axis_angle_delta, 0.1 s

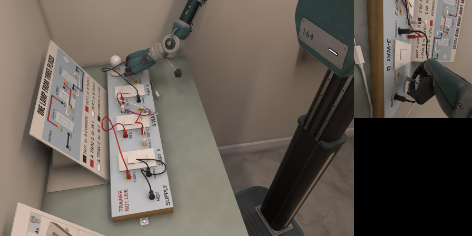R 407 -539 74, 30 -69 -66, 93 37 4, 1, tips 18 35 106, 18 56 108, 6 45 63, -10 43 56, -22 42 51. Base. Camera 609 394 787, -28 -63 -72, -92 39 1

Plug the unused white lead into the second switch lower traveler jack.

position: 0.1 0.0 -0.9; rotation: 0.67 -0.70 -0.26 0.8; gripper: 0.0; thumb: 0.0 0.5 -0.2; index: 0.1 -0.5 -0.3; middle: 0.0 0.0 0.0; ring: 0.0 0.0 0.0; little: 0.0 0.0 0.0
base: 0.0 0.0 0.0
